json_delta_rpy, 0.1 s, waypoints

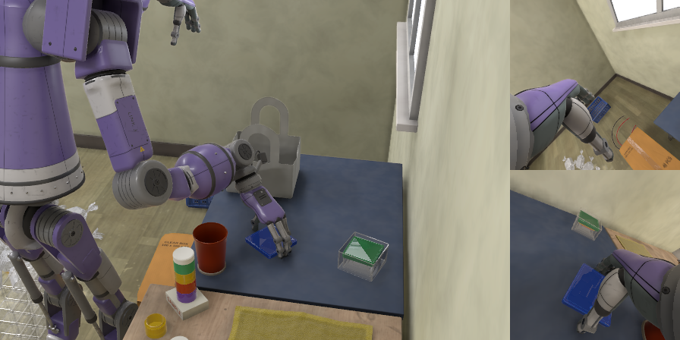R 186 -503 12, 0 -4 -100, -38 -92 4, 96, tips 14 -14 121, 21 100 126, 3 107 124, -12 108 121. L 516 -68 353, 0 0 -100, -100 0 0, 96, tips 15 12 123, 21 -106 124, 4 -106 125, -13 -107 122. Camera -906 -1020 958, 76 39 -53, 46 -89 0

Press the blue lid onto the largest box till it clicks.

{"right": {"position": {"x": -1.2, "y": 0.2, "z": -3.0}, "rotation": {"roll": 0.1, "pitch": 0.3, "yaw": 0.4}, "grip": 0.77, "thumb": {"thumb_x": 1.1, "thumb_y": 31.2, "thumb_z": 4.2}, "index": {"index_x": 0.0, "index_y": -15.1, "index_z": 2.8}, "middle": {"middle_x": 0.7, "middle_y": -13.6, "middle_z": 1.6}, "ring": {"ring_x": 0.0, "ring_y": -2.1, "ring_z": 0.0}}, "left": {"position": {"x": 0.4, "y": 0.0, "z": 0.0}}}
